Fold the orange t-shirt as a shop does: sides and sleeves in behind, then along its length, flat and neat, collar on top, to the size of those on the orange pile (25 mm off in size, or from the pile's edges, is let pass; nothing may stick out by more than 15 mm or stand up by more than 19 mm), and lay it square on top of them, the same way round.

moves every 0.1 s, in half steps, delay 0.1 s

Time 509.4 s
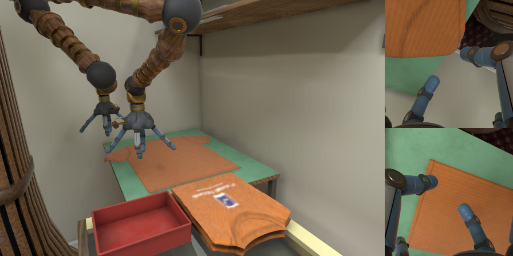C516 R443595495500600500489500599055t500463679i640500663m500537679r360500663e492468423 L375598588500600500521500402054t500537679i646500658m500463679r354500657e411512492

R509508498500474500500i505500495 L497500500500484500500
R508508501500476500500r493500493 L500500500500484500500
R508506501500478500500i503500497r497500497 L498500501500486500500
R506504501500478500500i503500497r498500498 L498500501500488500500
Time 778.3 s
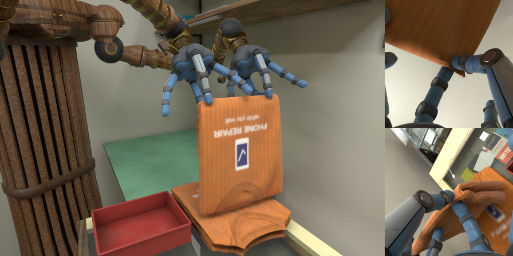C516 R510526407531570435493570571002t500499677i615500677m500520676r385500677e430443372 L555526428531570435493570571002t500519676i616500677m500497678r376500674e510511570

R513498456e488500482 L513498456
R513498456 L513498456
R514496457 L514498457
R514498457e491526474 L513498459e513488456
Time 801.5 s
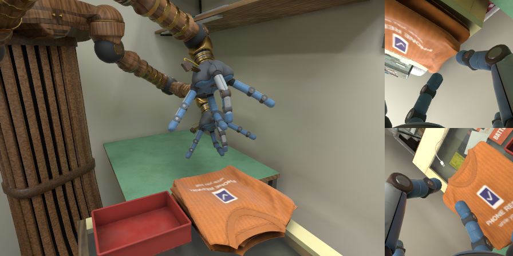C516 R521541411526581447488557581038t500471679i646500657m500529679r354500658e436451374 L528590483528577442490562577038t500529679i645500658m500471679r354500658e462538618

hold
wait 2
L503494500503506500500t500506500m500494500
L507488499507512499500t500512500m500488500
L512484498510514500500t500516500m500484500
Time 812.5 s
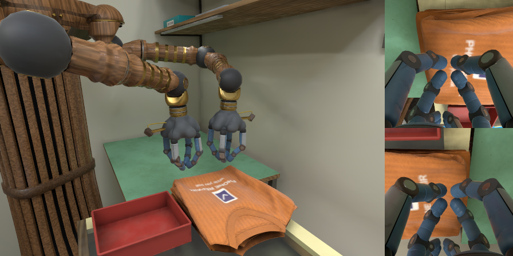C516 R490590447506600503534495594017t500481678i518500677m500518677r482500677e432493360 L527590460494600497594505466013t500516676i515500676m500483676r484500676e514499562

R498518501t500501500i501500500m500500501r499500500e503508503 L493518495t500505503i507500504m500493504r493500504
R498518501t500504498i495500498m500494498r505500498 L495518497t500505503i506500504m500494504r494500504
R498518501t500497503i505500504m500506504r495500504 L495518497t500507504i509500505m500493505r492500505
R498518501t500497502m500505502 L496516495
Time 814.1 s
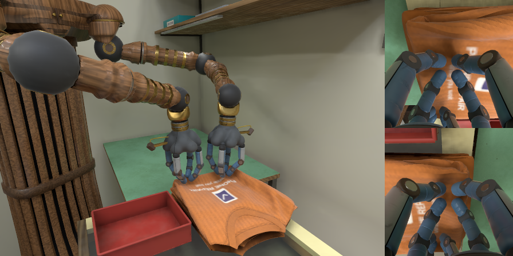C516 R491601448507600503534495594020t500480679i519500679m500520679r481500679e433499362 L525601457494600497594505466019t500520679i519500679m500481679r481500679e513506560

R497508500 L497508500
R497508500 L497510500
R496508498 L497510500
R496508498 L497510500
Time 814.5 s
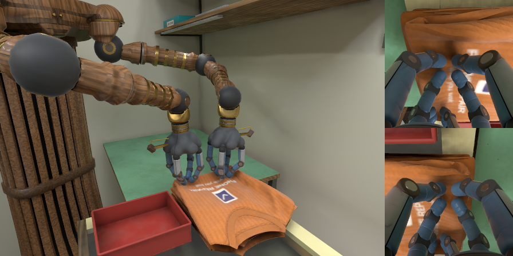C516 R491603448506600503534495594020t500480679i519500679m500520679r481500679e433501362 L526604457493600497594505466019t500520679i519500679m500481679r481500679e513507560

R497506500 L497508500
R497504500 L497506500
R497502500 L497504500
hold
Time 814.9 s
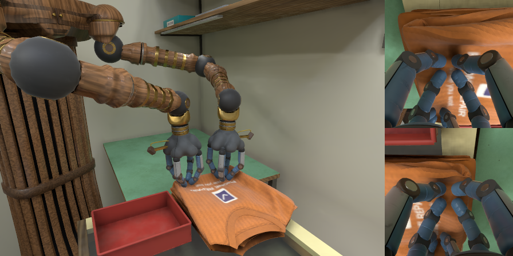C516 R491605448506600503534495594020t500480679i519500679m500520679r481500679e433501362 L526606457493600497594505466019t500520679i519500679m500481679r481500679e513509559

hold
hold
R497500500 L497500500
R497502500 L497502500
L497502500
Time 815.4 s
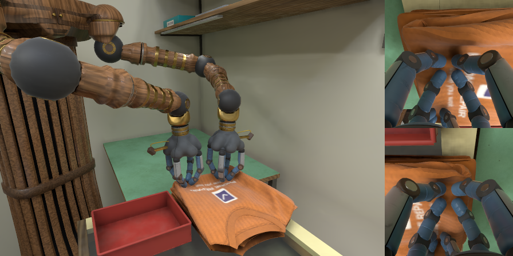C516 R491605448506600503534495594020t500480679i519500679m500520679r481500679e433502363 L526606457494600497594505466019t500519679i519500679m500481679r481500679e513509559

R496502498 L497504500
R496504498 L497504500t500501500i501500500
L497504500
hold
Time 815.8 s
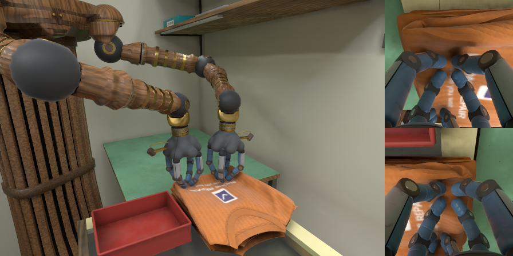C516 R490606448506600503534495594020t500480679i519500679m500520679r481500679e433502362 L526607457494600497594505466019t500519678i519500678m500481679r481500679e513509559

Ri501500500
hold
Li502500501m501499500
R497500500 Lt500502501
hold
hold
hold
Li502501502
Lt500502502
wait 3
Rt500500499i501499500
R499500498 Li503501501
R499500496 Lt500503501
R499500496i501500501 Lm499500500
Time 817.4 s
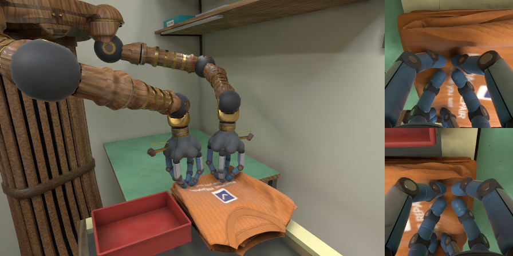C516 R491606448506600503534495594020t500480678i520500678m500520679r481500679e433502362 L526607457494600497594505466020t500519679i519500679m500480679r481500679e513509559

R501500494t500500501
R501500492
R502498490
R501500492e500498500
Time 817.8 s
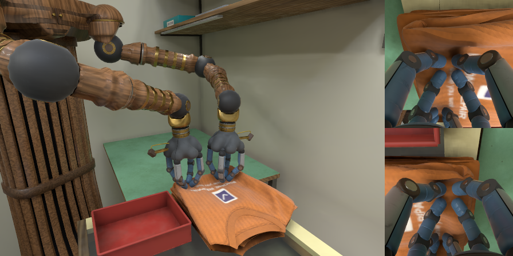C516 R491606446506600503534495594019t500481679i520500679m500520679r481500679e432502362 L526607457494600497594505466020t500520679i519500679m500480679r481500679e513509559

R499500493e501498502 Lm501500500
R501500494e500500500
Re500502500 Lt500503500
Rt500499501i499499500
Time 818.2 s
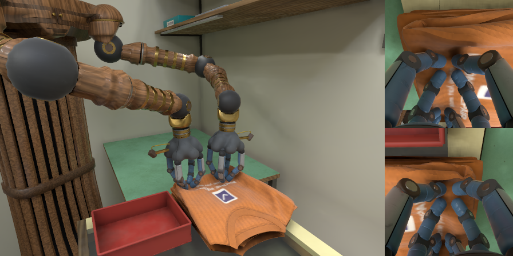C516 R492606445506600503534495594019t500481679i521500679m500520679r481500679e432502362 L526607457494600497594505466020t500520678i519500679m500480679r481500679e513509559

Li503500502
Ri499499499 Lt500502501
Rt500499500 Lt500501500i499500500m500502499r502500499
Lt500497499i494500497m500506497r506500497
Rt500498500 Lt500494498i490500495m500510495r511500495
Lt500494497i490500494m500510495r510500495
Lt500496498i494500497m500506497r506500497
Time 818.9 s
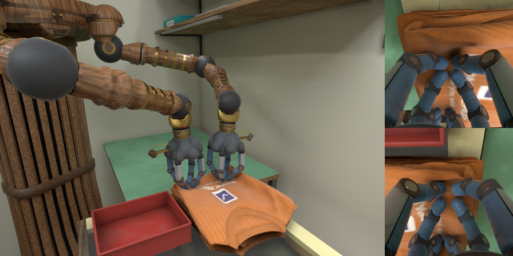C516 R492606445506600503534495594020t500480679i519500678m500520679r481500679e432502362 L526607457494600497594505466010t500516677i513500675m500487675r488500675e513509559

Lt500499500i499500500m500502500r501499500
Lt500501501i500499501m500501500r500499500
Li501499501m500500501r499499501
Ri501500501 Lt500501501i502499501m500499501r498499501
Lt500502501i503499502m500498501r497499502
Lm500498501
Rt500500501 Lt500502501i503500502m500498501
Ri500501500 Lm500498501r498500501
hold
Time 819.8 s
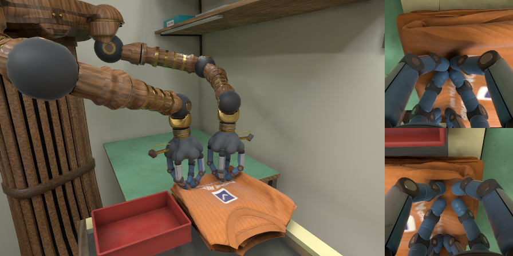C516 R492606445506600503534495594020t500480679i520500679m500520679r481500679e432502362 L526607457494600497594505466012t500517677i513500677m500485677r485500677e513509559

Lt500502501i503500501m500498501r498500501
Rt500499500 Li503500502
hold
hold
hold
hold
Ri500499500 Lr498500501
hold
hold
hold
hold
hold
Rt500500499 Lm500498501
hold
hold
Rt500499501 Li503500501
hold
Ri500501500
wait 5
Ri500499500
hold
Rt500500501
hold
hold
hold
hold
Rt500499500
hold
Rt500499499
hold
hold
Ri500501500
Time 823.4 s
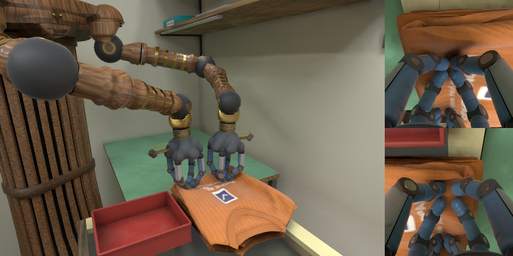C516 R492606445506600503534495594020t500480679i520500679m500520679r481500679e432502362 L526607457494600497594505466013t500517677i514500677m500484678r484500678e513509559

hold
Rt500500501
hold
hold
Ri500499500
hold
hold
hold
hold
Rt500499500
hold
hold
hold
hold
Rt500499501
hold
Ri501500500
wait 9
Ri500501501
Rt500500499
hold
hold
Rt500499501
Ri501500500
hold
hold
hold
Ri501499500
hold
hold
hold
hold
Ri500500501
hold
hold
hold
hold
Ri501500500
hold
hold
hold
Ri501500500
hold
hold
hold
hold
hold
hold
hold
hold
Rt500500501
hold
hold
hold
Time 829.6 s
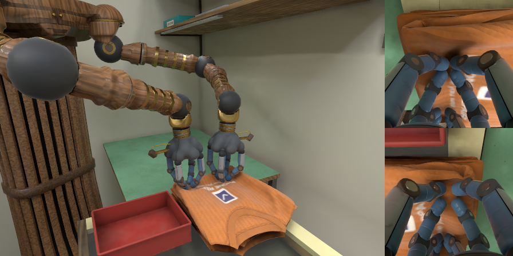C516 R492606445507600503534495594020t500480679i520500679m500520679r481500679e432502362 L526607457494600497594505466013t500517677i514500677m500484678r484500678e513509559

Rt500499500
hold
hold
Rt500499500i501500501
hold
hold
hold
hold
hold
hold
Rt500499500
hold
hold
hold
hold
hold
Ri501500500
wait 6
R496502498t500500501
R496504498
hold
R499502498
Ri501500501
Rr499500500
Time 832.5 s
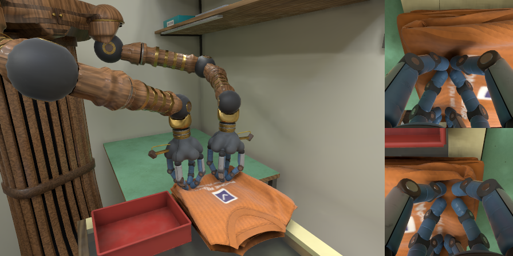C516 R492607445506600503534495594019t500481679i520500679m500520679r481500679e432502362 L525607457494600497594505466013t500517677i514500677m500484678r484500678e513509559

hold
Rt500498500
hold
R496502501
R495502504 L495500504
R495500507 L494500508
R492500509 L492500509
R492502512m500500501 L492500509
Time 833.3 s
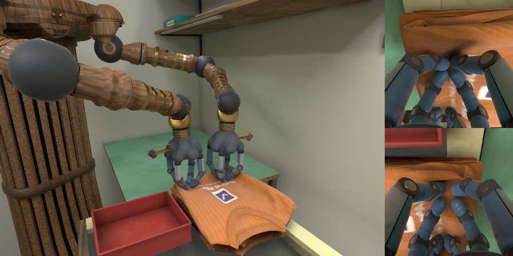C516 R491607446507600503534495594020t500480679i519500679m500520679r480500679e433502362 L525607459494600496594505466014t500518678i514501677m500484678r484500678e512509561

R490502513 L492500512t500501501
R490500513i502501501 L490502513
R490500513i503501501r499500500 L490502513
R490502513 L490500513
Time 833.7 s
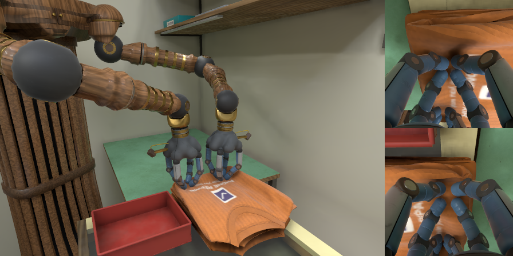C516 R490607449507600503534495594020t500479679i519500679m500519679r480500679e433503363 L524607461494600496594505466015t500519678i514501677m500484678r484500678e512509563

R490502513m500501500 L490500516e499498506
R489500515t500500501i503501501 L490502516e499498506
R489500515 L490502513e500498503
R491502515 L490500513e498502504
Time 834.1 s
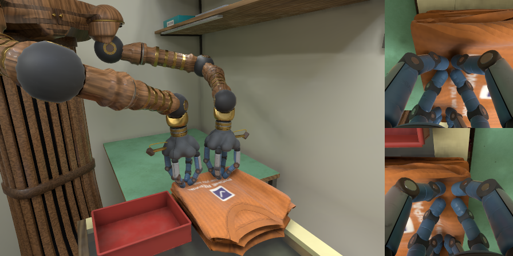C516 R489607452507600503534495594020t500479679i520500679m500520679r480500679e434503364 L523607464494600496594504466015t500519678i514501677m500484678r484500678e511508566

R491502515t500501500r500501501 L490500516
R489502515 L491502515
R489502515 L492502512
R490502513e505500506 L492502512
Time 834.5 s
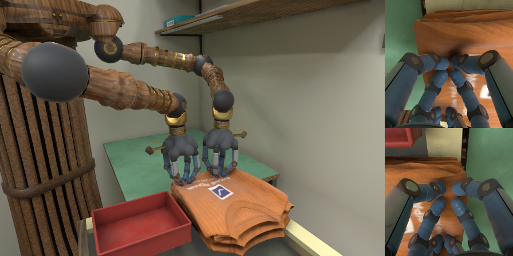C516 R488607454507600502534495594019t500481679i521501679m500520679r480500679e435504366 L521607466494600496594505466015t500519678i515501677m500484678r484500678e510508569

R492500512 L492502512
R492500512t500499500i501500501r501501500 L492500512
R492500512 L492500512
R492502509 L492502509
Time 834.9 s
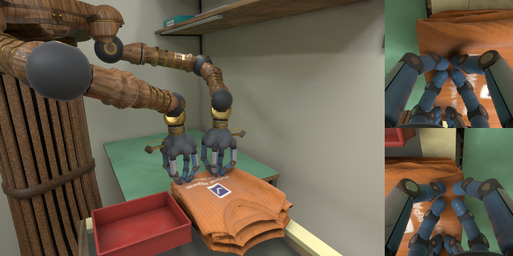C516 R487607457507600502534495594020t500480679i521500679m500520679r480500679e436503367 L520607469494600496594505466016t500519679i515501677m500484678r483500678e510508571

Ri499500500r500501499
Rt500500499
R496500501
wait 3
Rt500500501
hold
Rr500499501
hold
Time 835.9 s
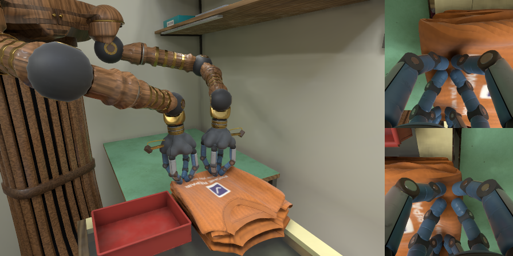C516 R486607457507600503534495594020t500481679i520501679m500520679r480500679e436503367 L520607469494600497594505466015t500519678i515501677m500484678r483500678e510508571

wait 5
Rt500499501r499500500
hold
hold
Rt500499500
Rr499500500
hold
R497496500t500495501i503499500m500503500r496500500 L497496500t500501500i503499501r499500500
R497484500t500488501i509499500m500509500r489500500 L497484500t500509501i511499502m500490501r491500501
R497474500t500481500i514500500m500514500r482500500 L497474500t500520501i523500502m500478501r479500501
R497470500499500498500t500477499i517500500m500517500r482500500 L497470500t500523500i527500501m500474500r474500500
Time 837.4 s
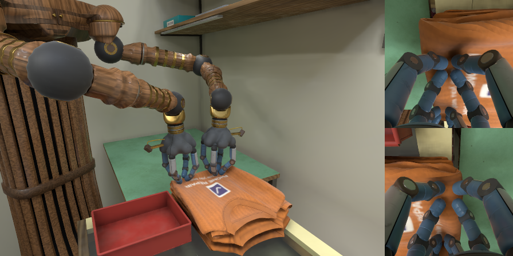C516 R486605457506600503534495594033t500472679i525500679m500525679r474500678e436502367 L520605469494600497594505466025t500524679i520500678m500479678r479500679e510507572

R497472500497500497500t500484499i517500500m500518500r484500500 L496472501499500498500t500517499m500480500r480500500
R494476502492500496500t500493500 L495476504492500496500t500508500
R492480506486500493500t500500501 L494478508485500494500e485498541
R495482512482500491500t500501500 L490480513482500491500e479500551
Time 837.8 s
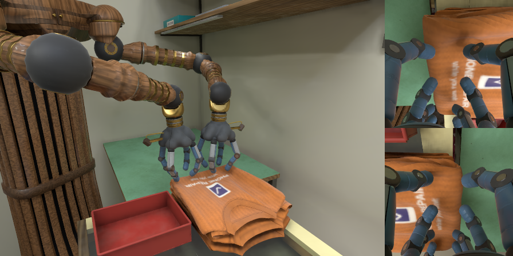C516 R486599458509600499533498594070t500454679i543500679m500543679r456500678e439498369 L520600470496600493594502466069t500544679i544500679m500456679r456500679e508505578

R491482515482500491500t500501500 L488482517482500491500e475506554
R488482517481500492500 L488484520482500491500e470510558
R488484517480500491500 L487484521482500491500
R488488520481500490500e531480557 L485486526481500492500
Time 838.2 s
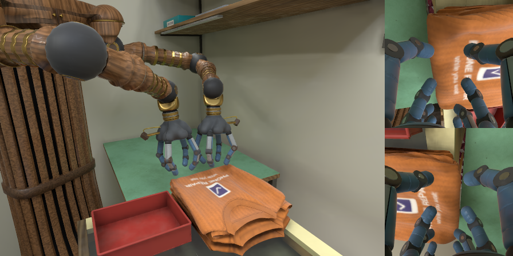C516 R485595461515598485534509594070t500455679i544500679m500545679r455500678e445492379 L518596474502598480594491467070t500545679i544500679m500455679r456500679e501506591

R487490521481500490500e530482558 L483490527480500491500
R488492520480500491500e528486560 L483494524480500491500
R488496517480500491500 L487496521480500491500
R489500515480500491500 L490498519480500491500
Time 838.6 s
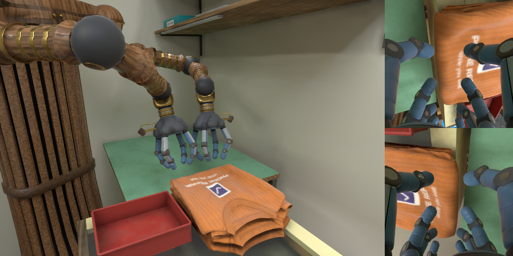C516 R483594465522593471535520592070t500455679i544500679m500545679r455500678e451489391 L515594479509593465593480469070t500545679i544500679m500455679r456500679e490511606

R490500513480500491500 L488500517480500491500
R490502513480500491500 L487502516480500491500
R490504513480500491500 L487504516480500491500
R492504512480500491500 L490504516481500490500
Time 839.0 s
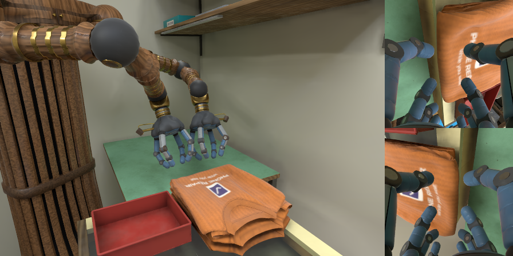C516 R481594467528586458536531588070t500455679i544500679m500545679r455500678e455490404 L514594482515586451591469473070t500545679i544500679m500455679r456500679e477518617

R492506512480500491500 L489506515481500490500
R492508512481500490500 L490508513480500491500
R490510510481500490500e509510565 L490510513481500492500
R492512509482500491500 L490512513482500491500
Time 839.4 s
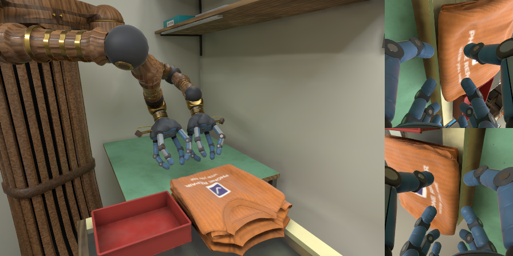C516 R480595470534577446539541583070t500455679i544500679m500545679r455500678e457492418 L512596485521577439589459478070t500545679i544500679m500455679r456500679e463524625

R494512508482500491500 L490512510482500491500
R494514508484500493500 L492514509484500493500
R494514508484500493500 L492514509484500493500
R492514506484500493500 L492514509484500493500
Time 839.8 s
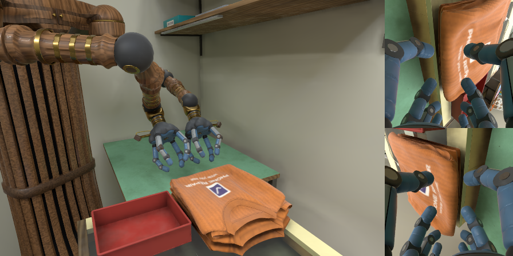C516 R480598471538567437542549577070t500455679i544500679m500545679r455500678e458496429 L511598487525567430586451483070t500545679i544500679m500455679r456500679e451529630

R492514506486500493500 L494514508486500493500
R494514505489500493500 L495514507488500495500
R494512502491500495500 L494512505489500496500
R496506501
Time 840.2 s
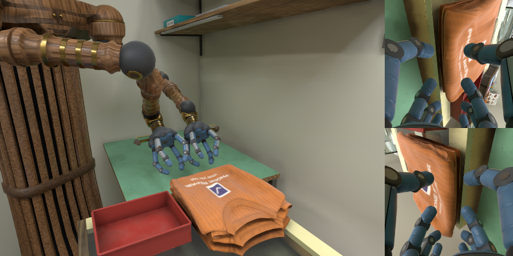C516 R479601472541559430544554572070t500455679i544500679m500545679r455500678e457501437 L511602489528559424583446489070t500545679i544500679m500455679r456500679e446530632

hold
hold
R499504496499500498500t500501500i498500500m500499500 L499504493499500498500t500498500i499500500r501500500
R501510489496500498500t500505500i495500500m500495500r504500501 L500510487t500495500i495500500m500504500r505500500
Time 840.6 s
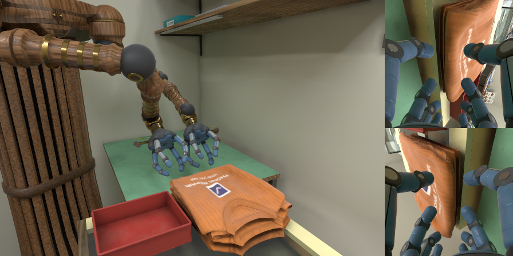C516 R479602472542557429545555571070t500455679i544500679m500545679r455500678e457501438 L511602489528557423583445490070t500545679i544500679m500455679r456500679e446530631

R501512486 L500512484499500498500
R502512483499500498500r504500500 L500512484496500498500m500504500
R503514482496500498500t500504499i494500498m500495498r505500498e500502503 L500514482t500496499i496500499m500504499r505500499
R502514480496500498500t500501500i500500499m500499500r502500500 L502512480496500498500t500500499i499500500m500502500r501500500
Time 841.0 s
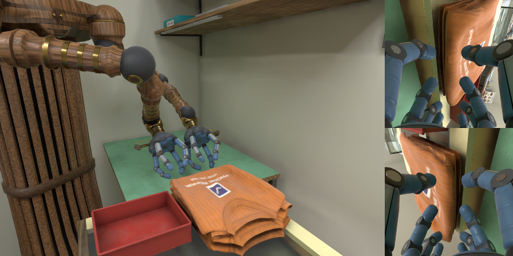C516 R480605469542555428545556569061t500460679i540500679m500540679r459500679e457503437 L511605486529555422582444491061t500540679i540500679m500459679r460500679e447535629

R502512480496500498500i501500500 L503510479t500501500i501500500r499500500
R503510479r499500501 L504510476497498497500
R505508478497500497500t500499500 L504508476497498497500
R505506478497500497500 L505506478496500498500e504522483
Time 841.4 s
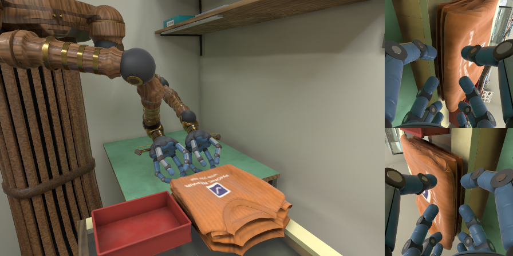C516 R481607465543553427546557568059t500461679i539500679m500540679r460500679e457504436 L513608481530553420582443493060t500540679i540500679m500460679r460500679e447541625

R506506479496500498500 L505506478e510516484
R506504479 L503504479499500498500
R503504482 L503502482497500497500
R503502485499500498500 L503502485
